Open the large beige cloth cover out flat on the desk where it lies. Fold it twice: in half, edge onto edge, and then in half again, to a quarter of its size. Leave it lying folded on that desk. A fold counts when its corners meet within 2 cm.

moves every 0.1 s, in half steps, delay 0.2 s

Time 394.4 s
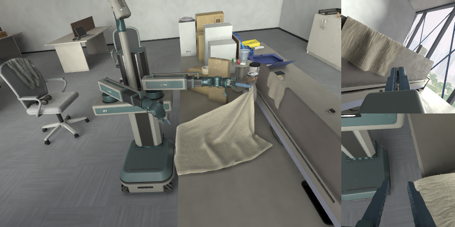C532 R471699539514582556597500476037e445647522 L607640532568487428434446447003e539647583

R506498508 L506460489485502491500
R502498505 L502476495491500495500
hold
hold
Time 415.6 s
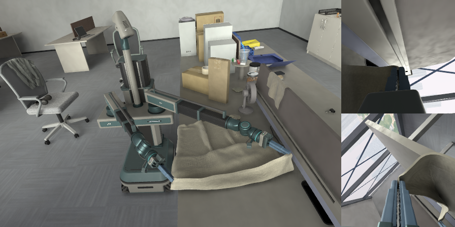C532 R482691406561520423552563558003e432678478 L620683427559508419494401486003e565678496

R496522401510510507500 L496540417514496518500
R493522400510512507500 L494540417514496516500
R494522402510514507500 L494538417514496516500
R497520408510512507500 L496534421514494516500
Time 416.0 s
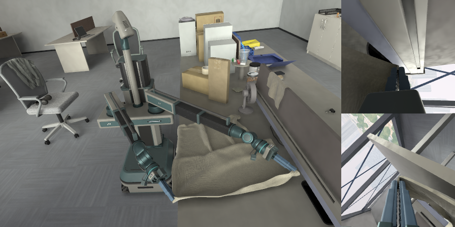C532 R482697384554529421553561559003e437678458 L620692408558523422507403477003e566678478

R497518418509512505500 L495530430512494512500
R497512438506510504500 L495522448510496509500
R497506458503508503500 L497514464508498508500
R497500479 L496504482
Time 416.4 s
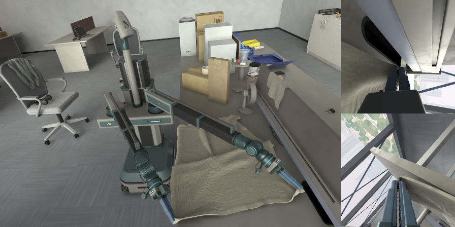C532 R482702364545538419555559558003e442678440 L619701391558535427517407469003e567678459

hold
hold
hold
hold
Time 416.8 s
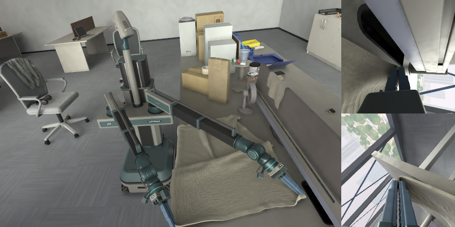C532 R482703360543539419556559558003e445678434 L619703388558539428520408467003e567678453

R498496501
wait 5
R498494501499500498521 L498494501500500500521
hold
hold
hold
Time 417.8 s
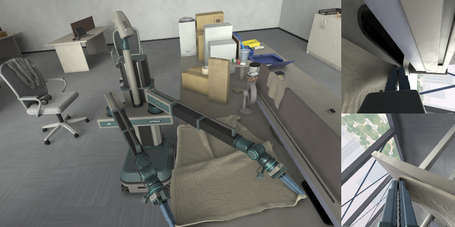C532 R482703360543539419556559558003e444678434 L619703388558538428520408467003e568678453

hold
hold
hold
hold
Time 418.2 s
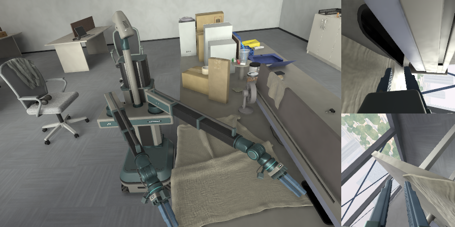C532 R482703360543539419556559558024e444678434 L619703388558539428520408467024e568678453

hold
hold
hold
L498492501
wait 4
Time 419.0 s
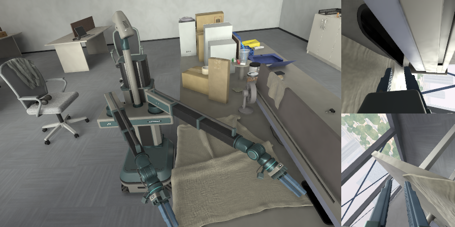C532 R482703360543539419556559558024e444678434 L619703387558538428520408467024e567678453

R498486495495500498504 L499482492496500495505
R497474484488502499513 L500466480490500491513
R494460472482502495500 L502450469483500486500
R494450467480502494516 L502440464480500485516
R494456472482502495500 L500448470483500486500
R497468484488502497500 L498462481487500490500
